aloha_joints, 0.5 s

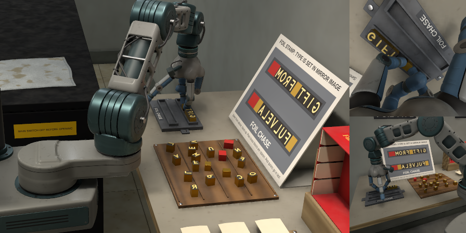R joints 5 -58 39 73 1 68 -35, 513 363 29, 1 0 -100, 4 100 0, 11, tips 0 -16 157, 125 0 137, 0 14 157, 24 0 98. Torso joints 532. Base. Camera -18 -1222 758, 27 87 -42, 96 -28 5
[0.086, -1.009, 0.689, 1.270, 0.011, 1.180, -0.615, 0.07, 0.000, -0.016, 0.157, 0.125, 0.000, 0.137, 0.000, 0.014, 0.157, 0.024, 0.000, 0.098, 0.532, 0.000, 0.000, 0.000]

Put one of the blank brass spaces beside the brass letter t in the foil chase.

[0.089, -1.012, 0.690, 1.275, 0.011, 1.173, -0.614, 0.00, 0.000, -0.016, 0.156, 0.126, 0.000, 0.135, 0.000, 0.013, 0.155, 0.023, 0.000, 0.098, 0.532, 0.000, 0.000, 0.000]
